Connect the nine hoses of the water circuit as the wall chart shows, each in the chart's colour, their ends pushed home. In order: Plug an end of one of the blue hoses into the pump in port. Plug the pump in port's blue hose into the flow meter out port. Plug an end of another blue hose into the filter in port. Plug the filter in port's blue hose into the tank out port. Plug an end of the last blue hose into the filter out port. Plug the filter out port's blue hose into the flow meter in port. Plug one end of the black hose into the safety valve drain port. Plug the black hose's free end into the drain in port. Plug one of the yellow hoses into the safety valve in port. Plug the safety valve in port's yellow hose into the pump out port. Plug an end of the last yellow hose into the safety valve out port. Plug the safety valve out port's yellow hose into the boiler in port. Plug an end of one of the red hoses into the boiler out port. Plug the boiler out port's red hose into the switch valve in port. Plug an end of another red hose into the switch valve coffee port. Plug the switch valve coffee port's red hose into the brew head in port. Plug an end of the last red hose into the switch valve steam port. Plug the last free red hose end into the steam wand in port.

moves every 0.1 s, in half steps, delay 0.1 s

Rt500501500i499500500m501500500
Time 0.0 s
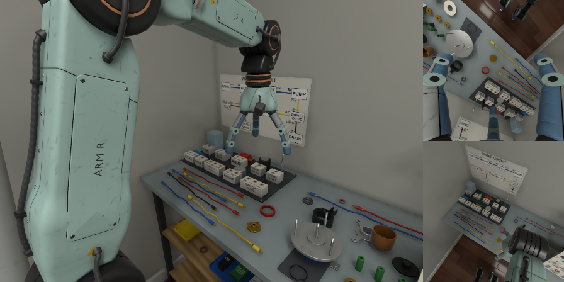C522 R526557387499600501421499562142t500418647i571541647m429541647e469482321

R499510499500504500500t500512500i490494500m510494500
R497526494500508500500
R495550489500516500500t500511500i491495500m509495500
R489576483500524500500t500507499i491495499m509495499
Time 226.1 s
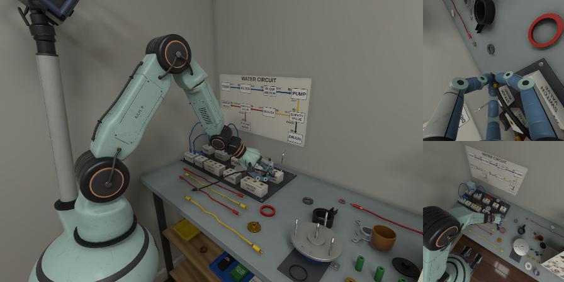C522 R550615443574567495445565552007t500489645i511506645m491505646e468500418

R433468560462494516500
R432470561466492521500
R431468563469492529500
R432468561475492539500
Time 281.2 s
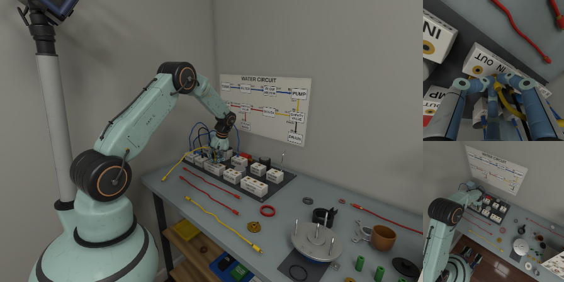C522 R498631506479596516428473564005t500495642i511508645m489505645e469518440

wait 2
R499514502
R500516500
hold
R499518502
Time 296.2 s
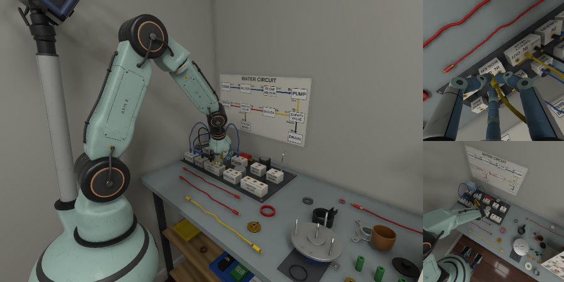C522 R506612469506592539526461588008t500488645i510505646m490506645e456490409

R553504533512468494500
R551506548508464499500
R551508558506462502500
R553508562504462501500
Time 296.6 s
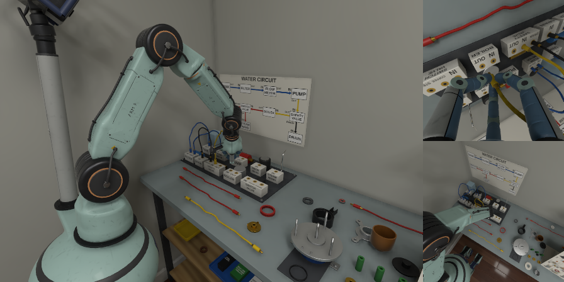C522 R517613476500588548504452588008t500488645i510505646m490506645e465496412

R550508562501462498500
R550508562500460497500
R546510561500462497500
R540512559501468496500
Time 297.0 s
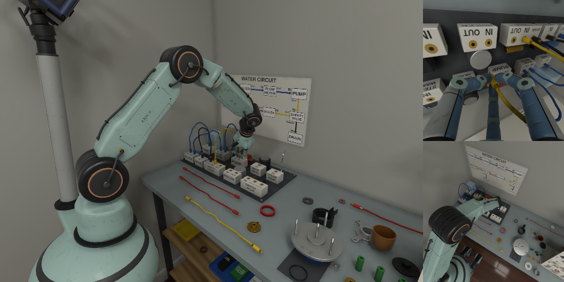C522 R528614490485587546477452584008t500488645i510505646m490506645e478509421

R527514559501478496500
R514514557500488497500
R505516552500492497500
R501518551
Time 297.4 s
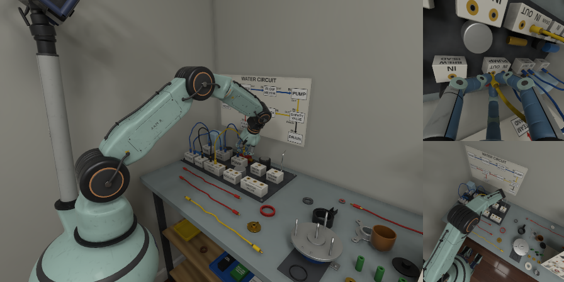C522 R534617502479588542461453579008t500488645i510505646m490506645e484523429

R501520551500498500500
R500518546
R499514534503498500500t500518490i474489482
R500508520
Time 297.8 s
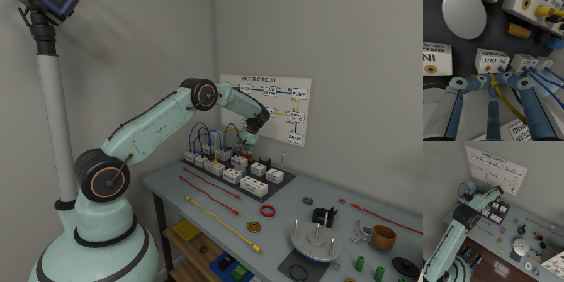C522 R534622513478588541459453578008t500488645i510505646m490506645e486533435

R500502510
hold
hold
hold
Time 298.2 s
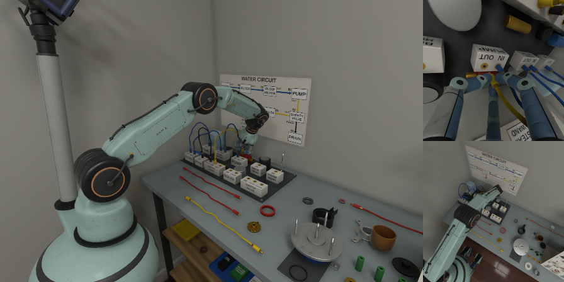C522 R534623516478588542458452578008t500488645i510506646m489506646e486535436

R502510497498500499500t500519489i472488480m526486481
R502520494497498498500
R501522496t500519488i472487479m527486480
R500516497498498499500
hold
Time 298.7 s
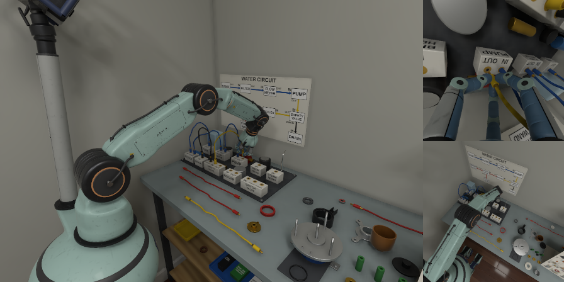C522 R534626515479589541457454578008t500489645i510506646m489506645e487536437

hold
hold
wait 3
R502502501
R500506503
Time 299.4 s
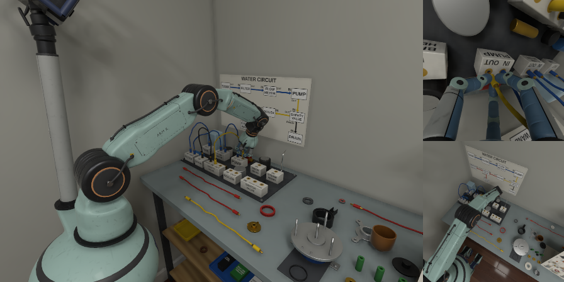C522 R534627515479589541457454578008t500489645i510506646m490506645e487537437

R500508503
R500508503
R500506503
R499506502
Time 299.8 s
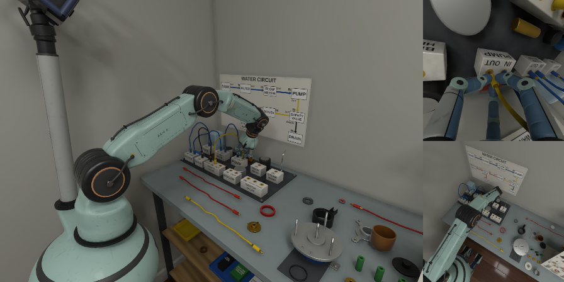C522 R534628515479589541457454578007t500489645i510506646m489506646e487538437

R499510502
hold
hold
hold
Rt500518489i471488479
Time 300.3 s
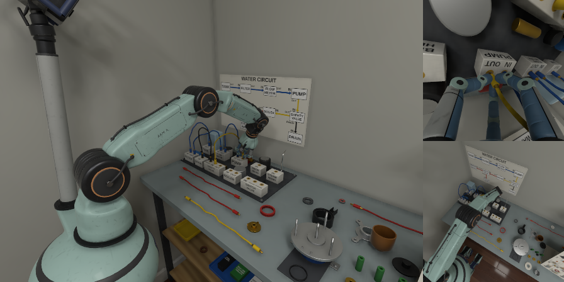C522 R534629515479589541457454578007t500489645i510506646m489507646e487538438

hold
R502508501
R500512503
R499516502
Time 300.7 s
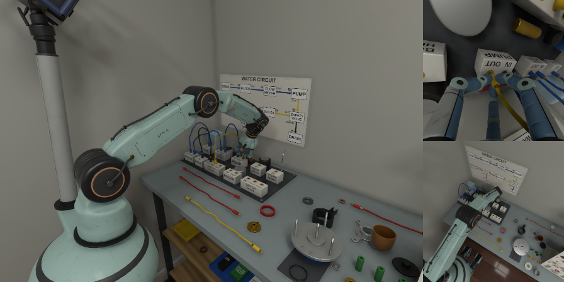C522 R534629515479589541457454578007t500489644i510507646m489507646e487538438

R499520502t500517490
R500524503498500499500
Ri472486479
R499520502t500517489i474483479m527483479
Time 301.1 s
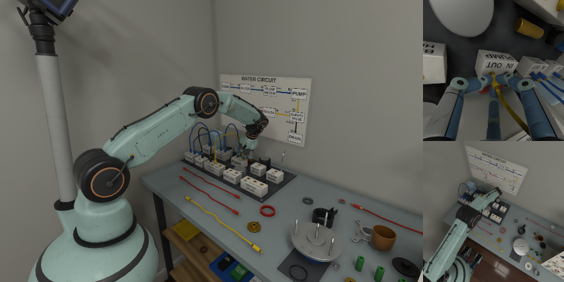C522 R535630515479589541456454578007t500491644i509508645m489508646e487539438

hold
hold
hold
R499508502
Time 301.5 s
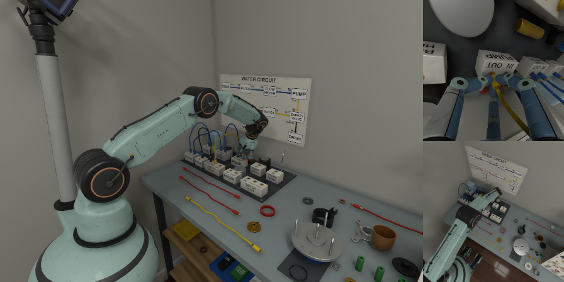C522 R535630515479589541456454578007t500491644i509508645m489507646e487539438

R499500502t500513493i480487486m521487486
R499498502t500505497i492496496m508496496
Rt500500499i500501500m500501500
Rt500499499i502503500m498502500
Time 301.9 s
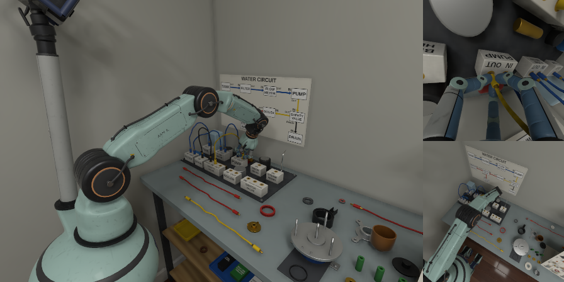C522 R534629515479589540456455578009t500489645i510507646m488507646e487538438

Rt500499499
hold
hold
R498494503495498496500
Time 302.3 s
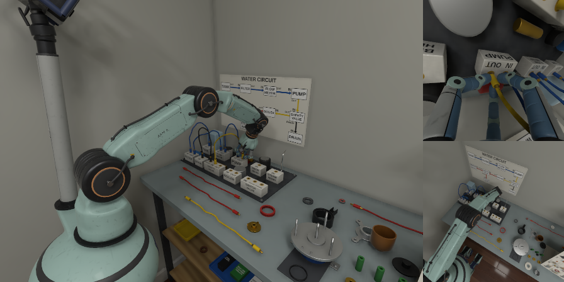C522 R534629515479589540456455578014t500487644i512509646m487508646e487538438

R498488506491498495500t500501500
R499478507488500493500
R500474503488502493500
R499482502t500502499
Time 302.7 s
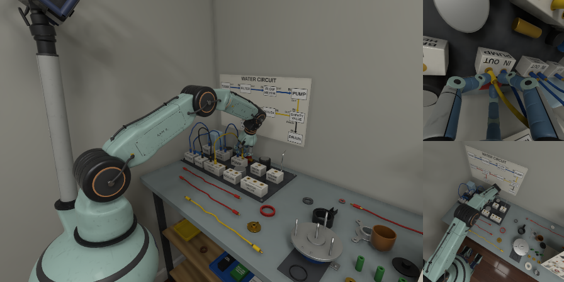C522 R534626516483593534454462580014t500487644i512510646m487508646e485538439

hold
hold
R498502499
R497502498t500495503i499497501m503498501
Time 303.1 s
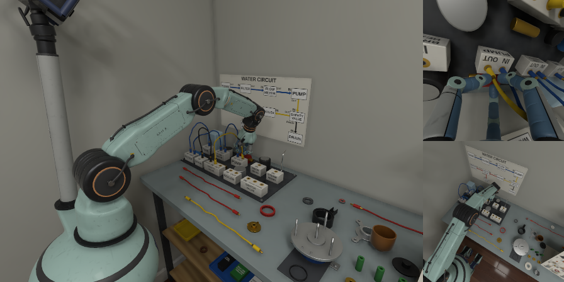C522 R534625516484593532454464581013t500488644i512510646m487508646e484537440

Rt500494503
Ri498497501
Ri497497500m504497500
Ri496497500m505497500
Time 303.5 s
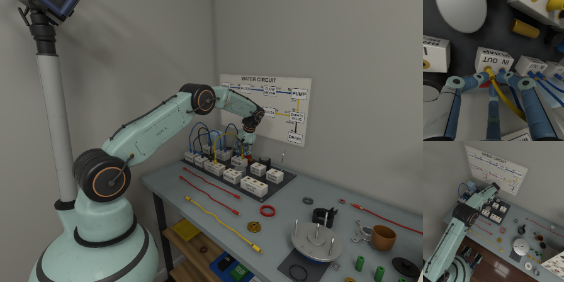C522 R534625516484593532454464581013t500482646i511507647m489507647e484536440

Ri496497500m505497500
Ri496498500m505497500
Ri499500500m505497500
Rt500501500i498499499m502498499
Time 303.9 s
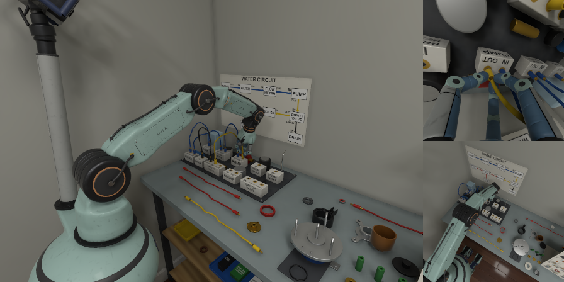C522 R534625516484593532454464581008t500482647i508505647m494504648e484536440

Rt500509496i488494493m511493492
Rt500516493i480489487m519489486
Rt500515493i482490488m518490487
R501500498
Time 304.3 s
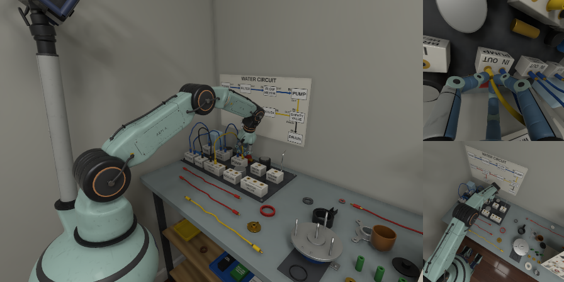C522 R534625516484593532454464581003t500483646i506504646m496502646e484536440

R503504500
R504508498
R503516500t500514493i482489487m518490487
R502524501t500516492i480487485m520488484
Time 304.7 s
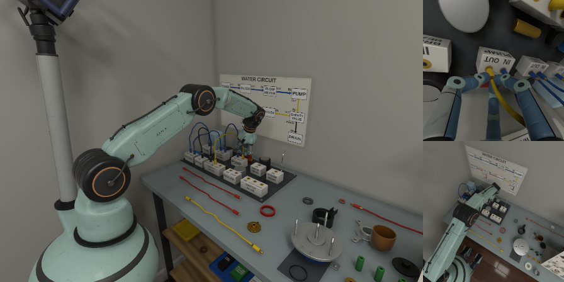C522 R534625516484593532454464581003t500484646i506505646m496503646e485537439

R500532500t500517491i479486483m522487482
R500536500i478485482m523486481
R500536500i479485484m522487483
Rt500514492i481485485m520486484
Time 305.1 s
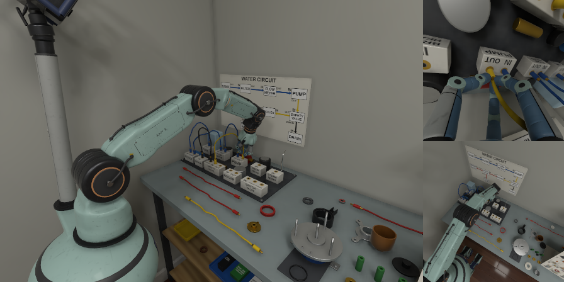C522 R535626516484593533454463581002t500486645i504506645m496504646e485538440

Rt500515492i480485484m522486483
Rt500515492i479484483m523485482
R498528499i480484484
R498518499t500510495i484486489m518488487
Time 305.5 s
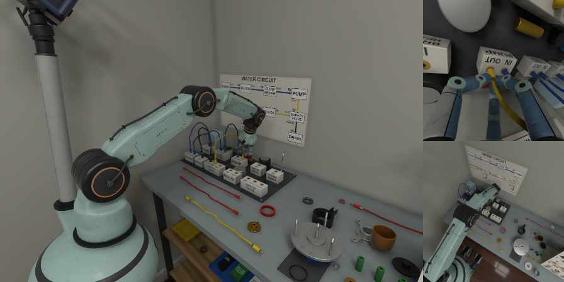C522 R535626516484593533454463581003t500487644i504507645m495504646e485538440

R498510499t500506498i489489494m513491492
R497508500t500502500i495493497m508494496
R496510499
R497518498t500504498i494492496m509494495
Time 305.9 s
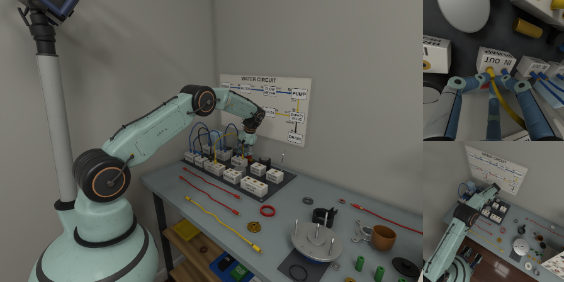C522 R534626516484593533454464581004t500485646i505507646m495504647e485538440

R498526499t500506498i492491495m510493494
R498534499t500506497i491491494m511492493
R497540500t500507497i489490493m512491493
R497540500496498502500t500507497i488489492m513491492
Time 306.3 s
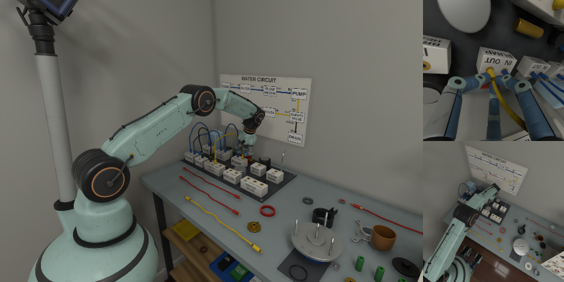C522 R535627516484593533454463581004t500486645i505508646m495505646e485538440

hold
Rt500502499i493490495m509492495
Ri494491496m508492496
R497532498i493490495m509492494
R497536498i494491496m508492496
R497540498i493490496m509492495
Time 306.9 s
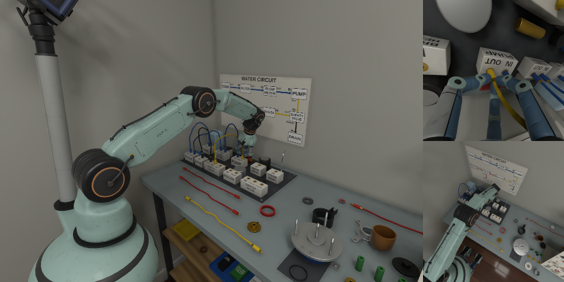C522 R535628516484593533454464581005t500487644i505509646m495506647e485539440

R497542498
R497530498t500503500i493487495m512491493
R497492498t500503499i491487493m513490492
R497476498
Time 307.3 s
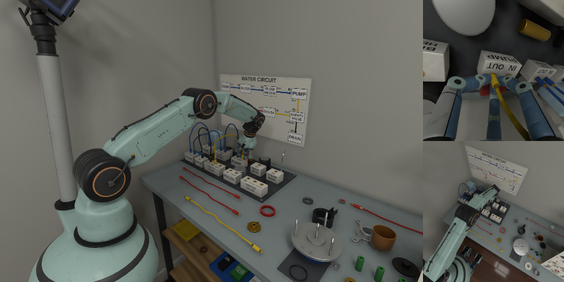C522 R534631516484593532454464581007t500487644i505511647m493507648e485540440

R500476497t500502499i496491495m508494494
Rt500499500i504498498m498501497
R499488494t500497500i511502499m491506498
Ri511502500m490506499
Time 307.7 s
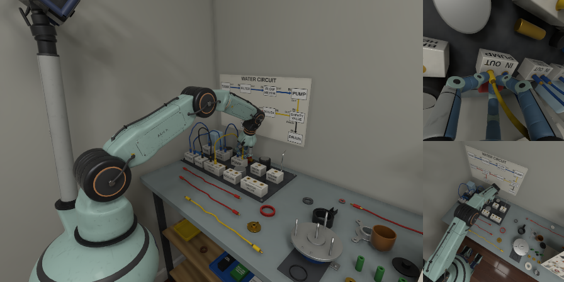C522 R534629516483593531454464581009t500483646i506509647m492504648e485539440

Rt500497501i511502500m491506500
Ri505501500m496503500
Rm499501500
R502500497i499500500
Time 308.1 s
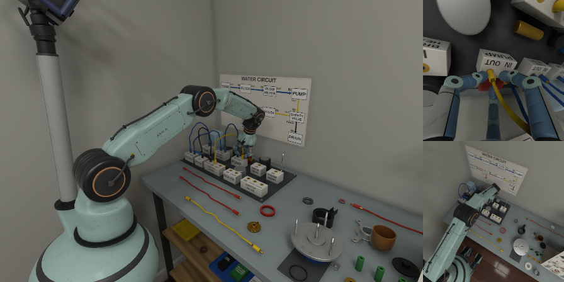C522 R534627516483593532454464581025t500480647i518510646m482510646e485538440

R512492479
R522486459
R526482444
R526482441
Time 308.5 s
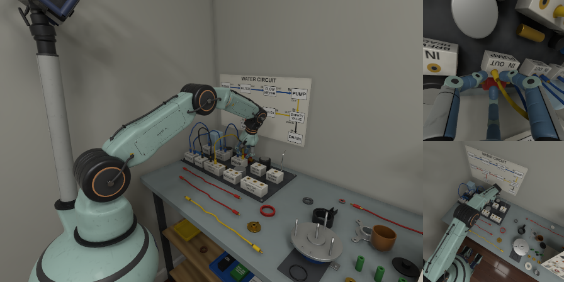C522 R536626511483593532454464581025t500479647i517510646m482510646e486536437

R514490463
hold
R500502500
hold
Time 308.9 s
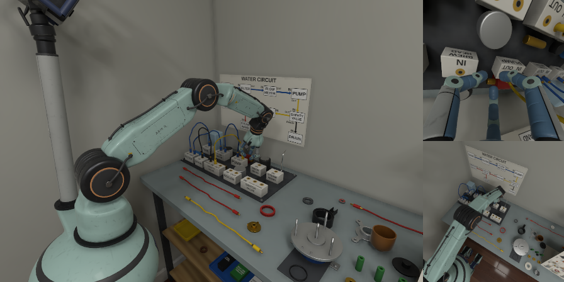C522 R540623503483593532454464581025t500479647i517510646m482510646e487531433

R502498497
R505488487500502497500
R510474475501504496500
R511458453499506494500
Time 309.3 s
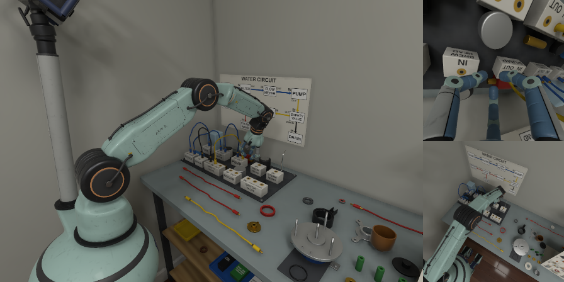C522 R540623502484594532454465581025t500479647i517510646m482510646e487530432

R506450434496506492500
R481456424494504495500
R449474419490502500500
R426490419488500503500
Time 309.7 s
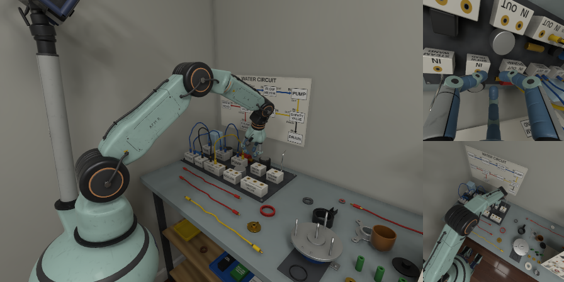C522 R541613489490595531456468584025t500479647i517510646m482510646e482516425

R416496419486498505500
R417498415486498505500
R426498412488500503500
R448492401489504501500
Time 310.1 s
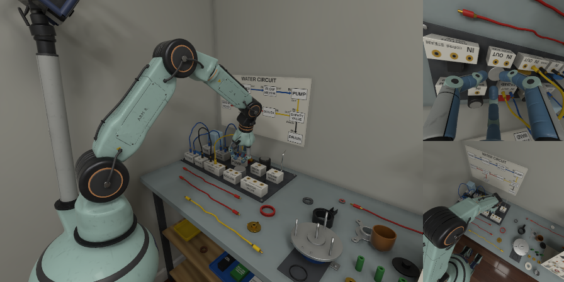C522 R524612471488597522456475586025t500479647i517510646m482510646e471502417

R470484393491508498500
R489480385492514494500
R499478380495516491500
R505476380493518489500
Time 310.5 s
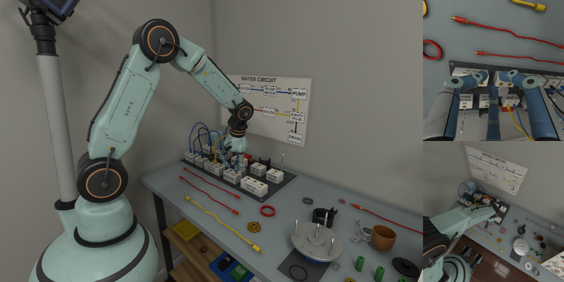C522 R516609448492598517462481590025t500479647i517510646m482510646e462491406

R509474378493520487500
R508476379493522487500
R506476378493524487500
R506476378491524485500
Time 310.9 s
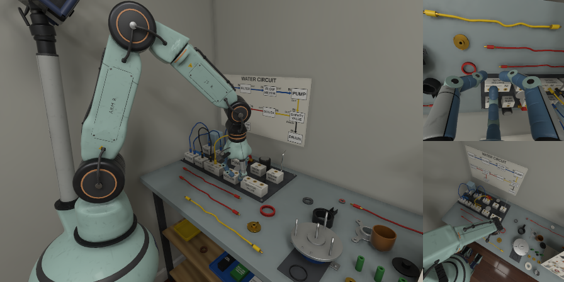C522 R518603422503599514474487596025t500479647i517510646m483510646e451484395

R507480384491522485500t500502499
R506498401490518490500t500506498i495497498m505497498
R507524422490514497500t500502499i499499500m502499500
R507560455489504507500t500506498i493496497m507496497
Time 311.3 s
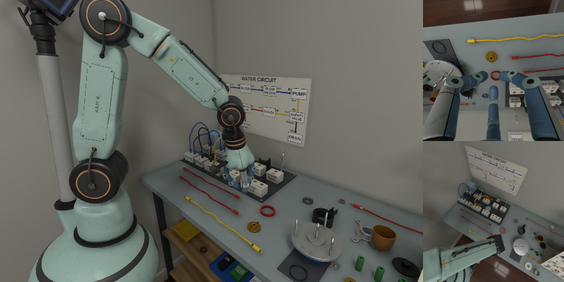C522 R519600397515599508488494599022t500481646i516510646m483510646e443481390

R506586479492496514500t500499501i502501501m498501501
R505598494492494517500t500498501i502501501m499501501
R503596500493492515500
R502574501497494510500
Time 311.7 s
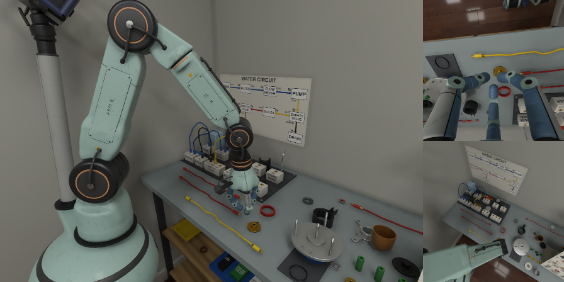C522 R520617390506600502488499599018t500483646i514508646m485509646e460487390

R502548501498496506500
R500520500
R500506500
R500500500500500500500
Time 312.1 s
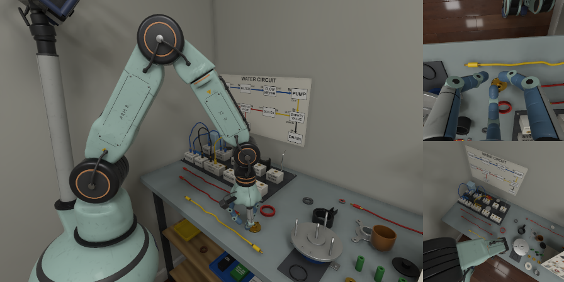C522 R520628391500600500485500599021t500481647i516509646m485509646e470493392

hold
R500502500
R498514496500498500500
R496530492
R497544490502496501500
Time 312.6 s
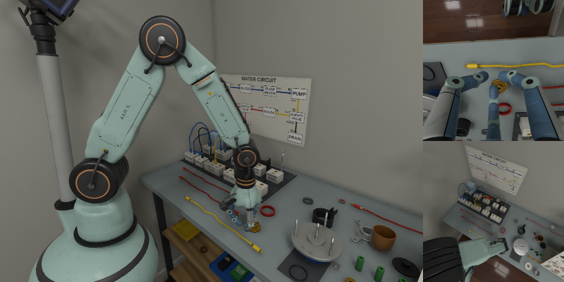C522 R520630390500600500484500599021t500481647i516509646m485509646e471494392

R497552490502494501500
R498548493
R497538498
R498528499
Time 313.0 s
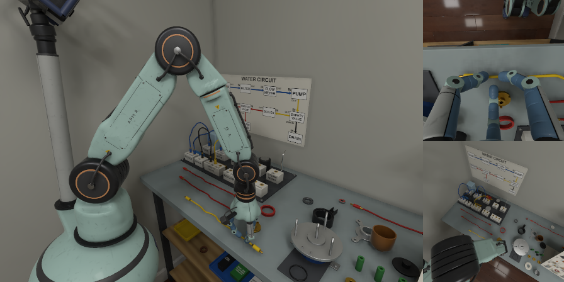C522 R519641388499600500481499598021t500481647i516509646m485509646e479499391

R500520500
R500510500
hold
hold
Rt500504500i496498500m503497500
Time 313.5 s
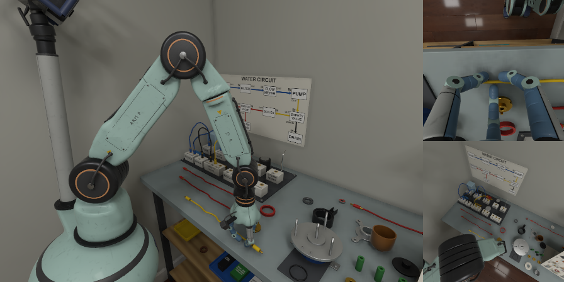C522 R519644388500600500481500598020t500482646i516509646m485510646e482502391

hold
Rt500504500
Rt500504500i496498500m503498500
Rt500504500i497498500m503498500
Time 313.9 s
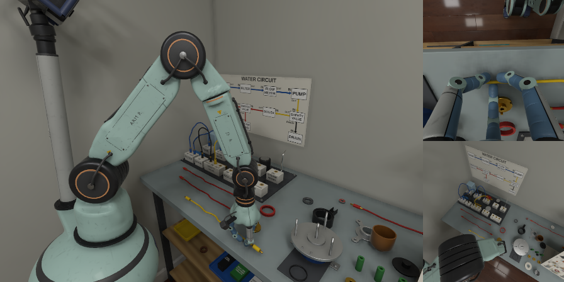C522 R519644388500600500481500598013t500486646i512507646m488507646e482502391

Ri497498500m503498500
Rt500504500i496498500m504498500
Rt500505500i496497500
Ri495497500m505497500
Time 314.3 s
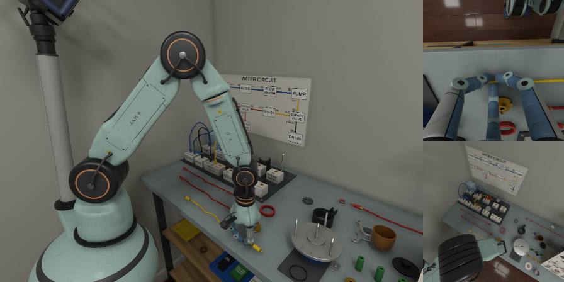C522 R519643388500600500481500598009t500488647i510506647m489507647e482502391

Rt500506499i495497499
Rt500502499i494496499m506496499
Ri493496499m503499499
Rt500511495i487493493m513493493
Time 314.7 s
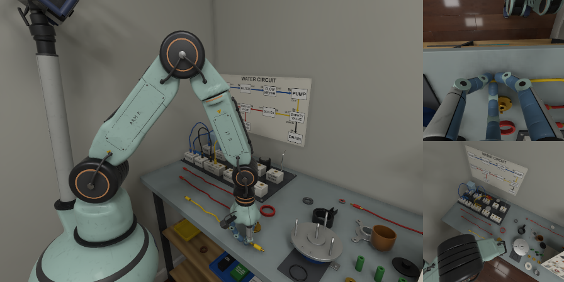C522 R519643388500600501481499598007t500489648i510505648m489506648e482501391

R500510500t500519490i478488485m522488485
Rt500525485i472484476m530484477
hold
R498496499i475488479
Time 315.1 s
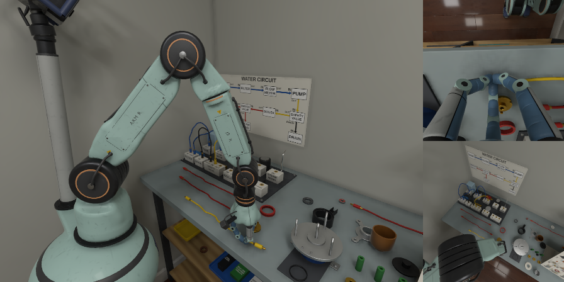C522 R519643388500600501481499598000t500492646i505500645m490505647e482501391

R498478499i476489480
R500456500
R500438500
R498440499
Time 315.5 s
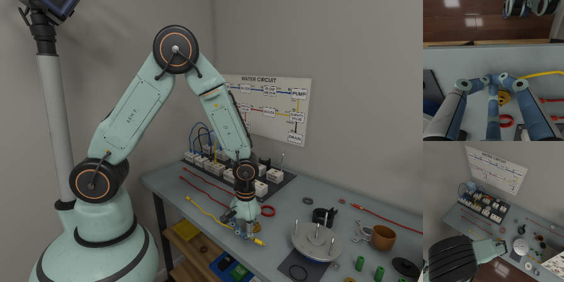C522 R519637388500600501481499598000t500492646i506500645m490505647e478498391

R500452500
R500472500
hold
R500498500
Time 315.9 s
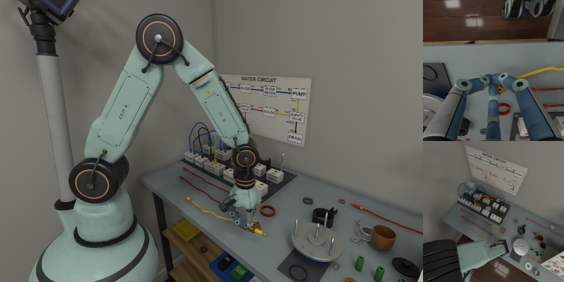C522 R519628388500600501481499598000t500492646i506500645m490505647e470493391

hold
hold
R497492510496500499500
R492482524492500497500
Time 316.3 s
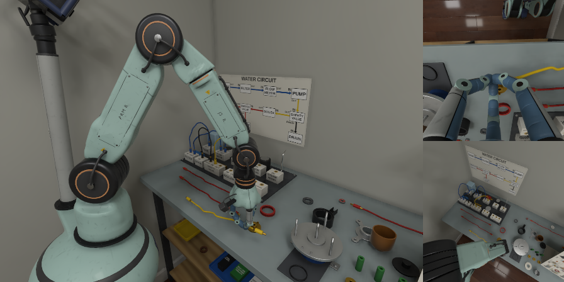C522 R519628388500600500481500598000t500492646i506500645m490505647e470493391

R481466544489498494500
R475452562486496492500
R468438579482494491500
R465428590480494490500
